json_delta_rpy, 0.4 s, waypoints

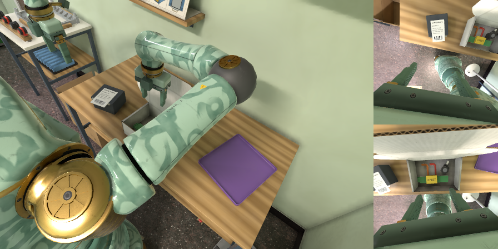R 467 -69 267, 4 2 -100, 4 -100 -2, 66. L 385 261 359, 2 -2 -100, -17 -99 2, 90. Base. Camera 31 -388 779, 59 24 -77, 49 -87 11

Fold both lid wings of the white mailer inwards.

{"right": {"position": {"x": 10.5, "y": -47.9, "z": 4.6}, "rotation": {"roll": 1.3, "pitch": -3.9, "yaw": 17.9}, "grip": 0.54}, "left": {"position": {"x": 43.0, "y": -29.9, "z": -21.5}, "rotation": {"roll": -2.3, "pitch": -3.0, "yaw": -17.7}, "grip": 0.65}, "base": {"forward": 0.1, "left": -0.1, "turn_left": 0.0}}
